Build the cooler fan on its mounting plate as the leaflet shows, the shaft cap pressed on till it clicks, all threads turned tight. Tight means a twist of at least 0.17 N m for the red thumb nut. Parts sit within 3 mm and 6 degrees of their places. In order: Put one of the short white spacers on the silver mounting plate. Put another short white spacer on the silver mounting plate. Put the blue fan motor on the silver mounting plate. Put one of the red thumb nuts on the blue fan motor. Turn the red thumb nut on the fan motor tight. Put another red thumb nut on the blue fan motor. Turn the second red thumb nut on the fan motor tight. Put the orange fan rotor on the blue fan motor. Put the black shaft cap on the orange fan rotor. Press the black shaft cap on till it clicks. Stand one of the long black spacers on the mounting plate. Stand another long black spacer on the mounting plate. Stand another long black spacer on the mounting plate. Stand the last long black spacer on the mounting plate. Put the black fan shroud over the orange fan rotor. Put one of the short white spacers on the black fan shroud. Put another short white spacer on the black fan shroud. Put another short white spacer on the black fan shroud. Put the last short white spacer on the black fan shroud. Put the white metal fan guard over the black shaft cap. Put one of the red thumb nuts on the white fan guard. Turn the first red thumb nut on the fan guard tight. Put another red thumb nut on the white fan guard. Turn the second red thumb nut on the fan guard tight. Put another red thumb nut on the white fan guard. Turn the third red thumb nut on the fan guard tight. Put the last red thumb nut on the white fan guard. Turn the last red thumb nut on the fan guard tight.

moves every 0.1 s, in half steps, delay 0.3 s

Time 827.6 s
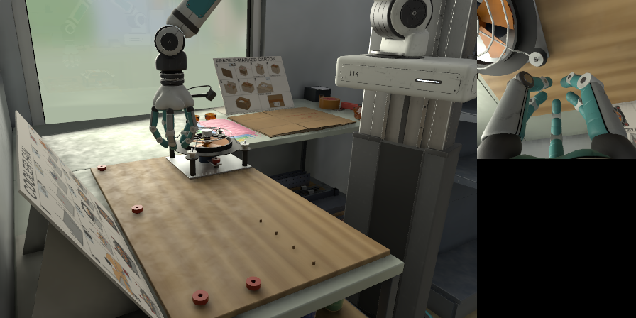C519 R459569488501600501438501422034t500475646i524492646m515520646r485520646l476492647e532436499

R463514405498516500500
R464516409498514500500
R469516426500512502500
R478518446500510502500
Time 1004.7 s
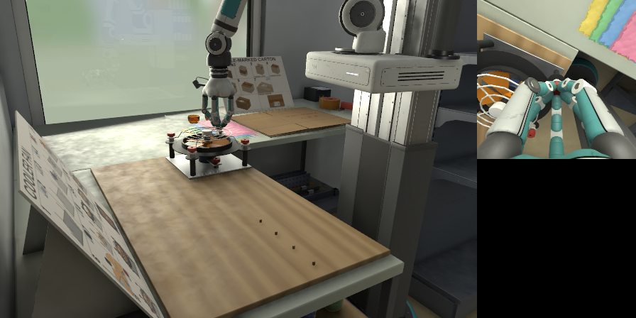C519 R485573561500600500600500501013t500486647i514496647m508512646r492512647l487496646e531420551

R502492499500474500500i501501501
R502494499500430500500i500499500r500499499l499500500
R502496499500402500500i499499499r500501499l501500499
R502498501500394500500i499499499r499502500
R502498501498392501500
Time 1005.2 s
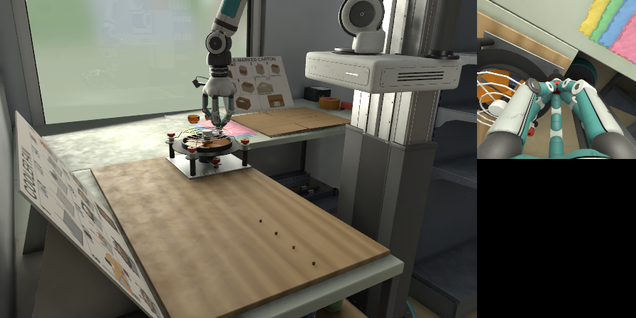C519 R485572561500600500599500515011t500486647i515497648m508512646r492510647l486495647e532419550

R502498501498392501500
R501498502500394500500
R502500499500394500500
R502500499500392500500
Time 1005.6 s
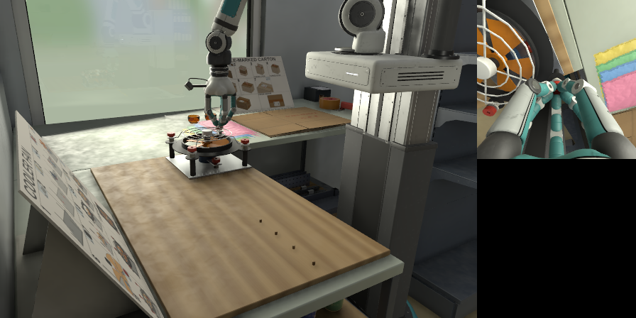C519 R485572561500600500567500574012t500486647i514496647m508512646r492511646l487495646e532419550

R502498499500392500500
R502498501500392500500
R502498501500392500500
R502500501500392500500
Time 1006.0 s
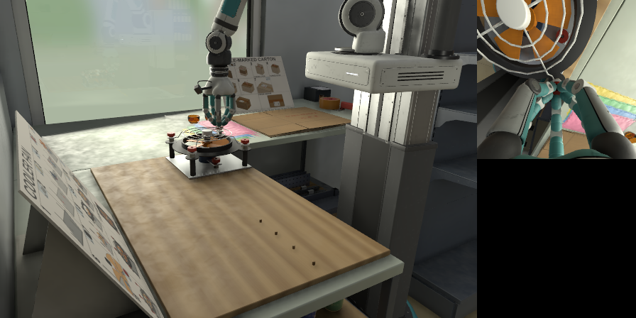C519 R485572561500600500485500599012t500486647i514496647m508512646r491511646l487495646e532419550

R502498499500392500500
R502498499500394500500
R500498500500394500500
R501500502500392500500
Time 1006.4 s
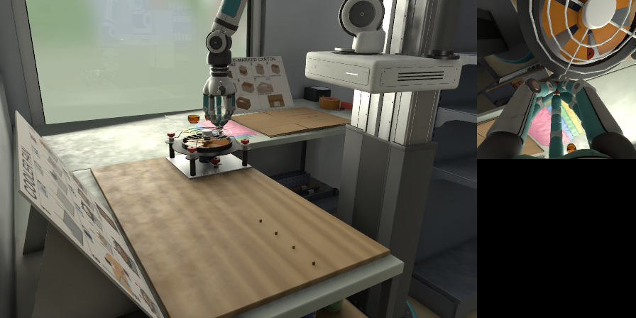C519 R485572561500600501419500558012t500486647i514496647m508512646r491511646l487495646e532419550

R502500501500392500500
R502498501500392500500
R502498499500392500500
R502498499500392500500
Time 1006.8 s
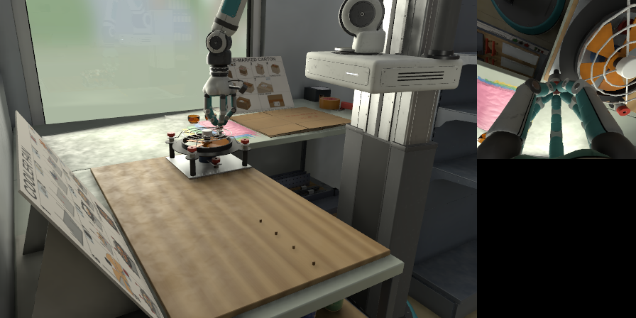C519 R485572561500600500400500493012t500486647i514496647m508512646r491511646l487495646e532419550

R502498499500394500500
R502498501500394500500
R502498501500392500500
R502500501500392500500
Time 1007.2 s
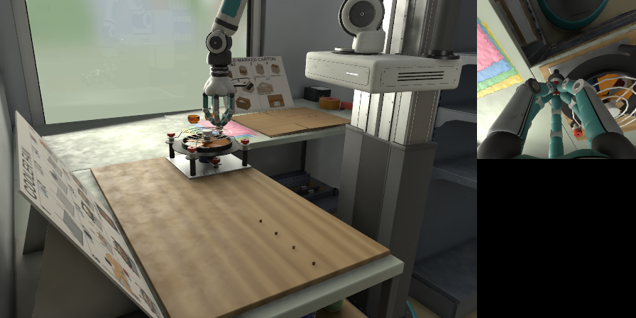C519 R485572561500600500435500424012t500486647i514496647m508512646r491511646l487495646e532419550

R502500499500392500500
R502498499500392500500
R502498499500392500500
R502498501500394500500
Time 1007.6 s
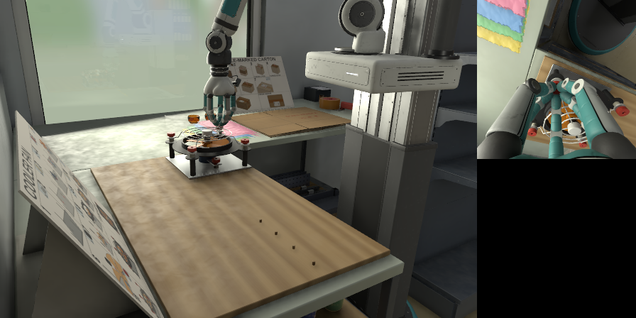C519 R485572561500600500518500402012t500486647i514496647m508512646r491511646l487495646e532419550

R502502501500406500500
R502510501500446500500
R502516499500494500500
R502510499501550502500
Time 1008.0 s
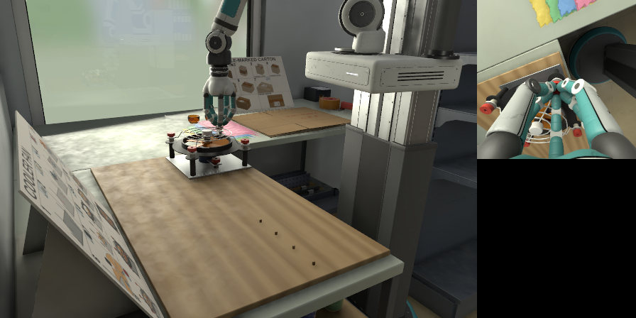C519 R485572561500600500582500443012t500486647i514496647m508512646r491511646l487495646e532419550

R502510499500590500500t500499500i500499500
R502510499500606500500m500499501l500500501
R502508501500610500500
R502508501500610500500t500499501m499500501
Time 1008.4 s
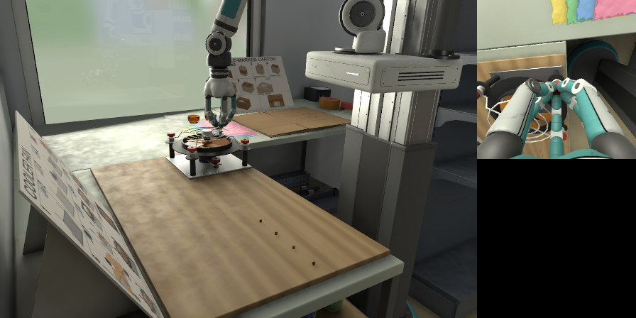C519 R485573561500600500577501436012t500486646i514496646m509512646r492511646l487495646e531420551

R502510501500610500500i500500501
R502510501500610500500r499500501
R502510499500610500500l499500500
R502510499500610500500
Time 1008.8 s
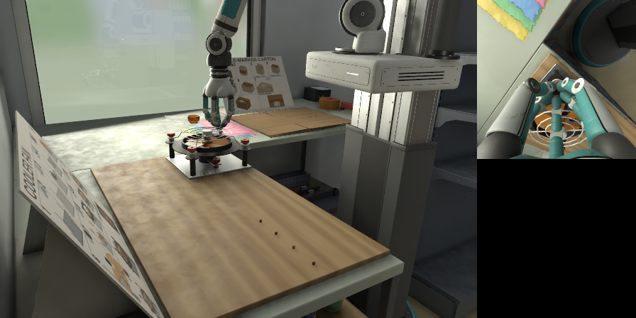C519 R485573561500600500519500402012t500486646i514495646m509511646r492511646l487496647e531420551

R502510501500610500500
R502510501500610500500i500501500
R502510501500610500500m499502500r500501500
R504510501500610500500
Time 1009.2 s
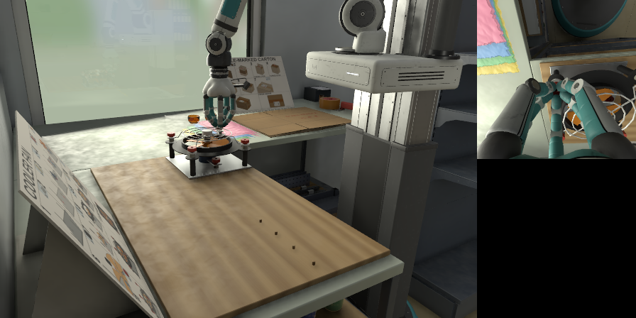C519 R485573561500600500435500424012t500486647i513495647m509511647r492511647l486495647e531420551

R504510499500610500500
R502510499500612500500m498502501r500501501
R502508499500610500500
R502508499500610500500t500498501
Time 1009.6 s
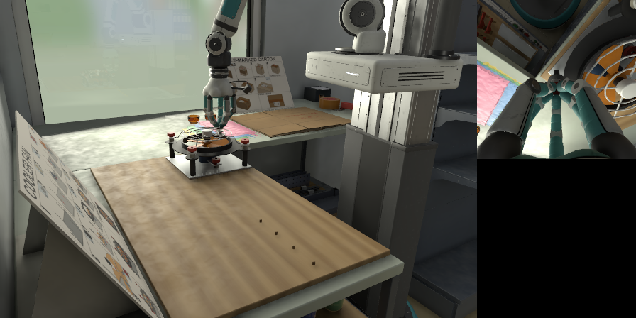C519 R485573561500600500400500492012t500486646i513496646m509511646r491511646l486496647e531420551

R502510499500610500500m499502501
R504510499500610500500i501501501
R504508499500610500500l501500501
R504508499500610500500
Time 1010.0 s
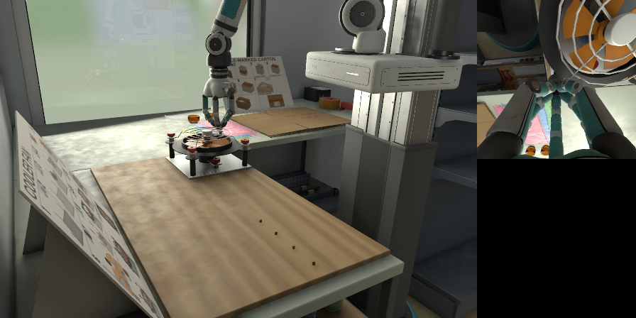C519 R485573561500600500425500566012t500486647i513496646m508511647r491511647l486496647e531420551

R504510499500610500500r501502500l501500500
R502510499498610501500
R502510499498610501500t500499500i502500500r501501500
R502510501500610500500t500500499l501498499
